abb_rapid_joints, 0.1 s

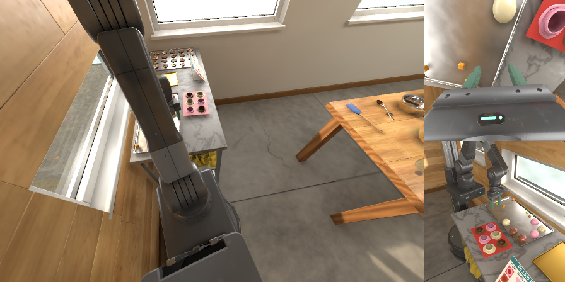R joints -5 39 100 0 41 -4, 496 -31 79, 0 0 -100, 16 -99 0, 63. Torso joints 462. Base. Camera -102 -26 692, 52 -21 -83, -37 -93 0
MoveAbsJ [-4.6,39.0,100.1,-0.1,40.6,-4.2], vmax, fine, tool0;
g_MoveTo 62.5;
Set_torso [462.3];
Set_base [0.0,0.0,0.0];

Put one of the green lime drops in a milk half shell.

MoveAbsJ [-10.7,36.2,106.4,0.3,37.3,1.5], vmax, fine, tool0;
Set_base [0.0,-0.1,0.0];
